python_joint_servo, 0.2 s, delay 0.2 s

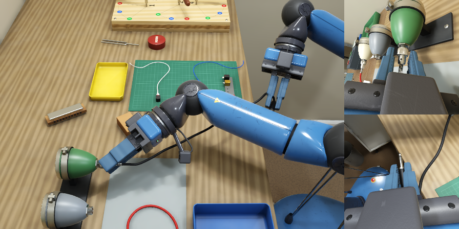R joints 17 -25 139 51 -101 -67, 327 -115 81, 30 70 -64, 92 -40 0, 11. L joints -33 29 64 -67 -67 14, 699 44 72, 80 50 -34, -3 -53 -85, 27. Torso joints 609. Base. Camera 593 554 709, -3 -71 -70, -100 4 0
right.servo_j([0.303, -0.430, 2.426, 0.886, -1.763, -1.177])
right.gripper.move(0.011)
left.servo_j([-0.570, 0.498, 1.119, -1.169, -1.175, 0.238])
left.gripper.move(0.027)
torso.move(0.609)
base.move(0.000, 0.000, 0.000)

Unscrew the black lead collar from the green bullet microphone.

right.servo_j([0.304, -0.432, 2.427, 0.887, -1.764, -1.178])
right.gripper.move(0.000)
left.servo_j([-0.601, 0.562, 0.859, -1.488, -1.208, 0.271])
left.gripper.move(0.008)
